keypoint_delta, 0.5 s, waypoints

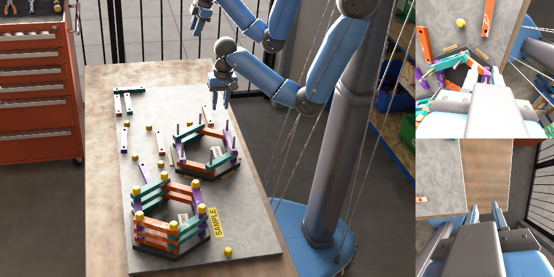R -13 906 1855, -26 96 11, -33 -20 92, 32. L 84 989 1447, -3 100 1, 98 3 20, 32. Base. Camera 2020, 3 62 78, 100 -4 0

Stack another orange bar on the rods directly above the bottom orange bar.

R500500500 L461582606508498498508501498 B500500500
